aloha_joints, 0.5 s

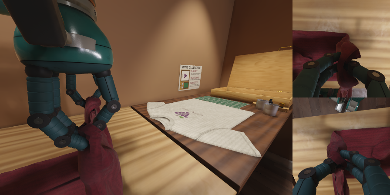R joints 109 24 -78 100 -79 84 161, 328 88 202, -1 0 -100, -46 89 1, 0, tips 0 -8 145, 12 5 146, -12 5 147. L joints 92 58 -72 95 -84 91 -5, 488 178 202, 0 0 -100, 46 -89 0, 0, tips 0 10 145, 12 -5 147, -12 -5 147. Torso joints 482. Base. Head 0 14. Camera 202 0 288, 97 0 -24, 0 -100 0
[1.611, 1.009, -1.253, 1.654, -1.461, 1.583, -0.096, 0.00, 0.000, 0.010, 0.145, 0.012, -0.005, 0.147, -0.012, -0.005, 0.147, 1.899, 0.414, -1.362, 1.753, -1.378, 1.460, 2.818, 0.00, 0.000, -0.008, 0.145, 0.012, 0.005, 0.146, -0.012, 0.005, 0.147, 0.482, 0.000, 0.000, 0.000, 0.001, 0.244]

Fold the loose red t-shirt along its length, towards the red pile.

[1.611, 1.008, -1.253, 1.654, -1.461, 1.583, -0.095, 0.00, 0.000, -0.018, 0.129, 0.012, 0.017, 0.135, -0.012, 0.017, 0.134, 1.899, 0.414, -1.362, 1.754, -1.378, 1.460, 2.818, 0.00, 0.000, 0.018, 0.129, 0.012, -0.015, 0.135, -0.012, -0.016, 0.135, 0.482, -0.044, 0.082, 0.000, 0.001, 0.241]
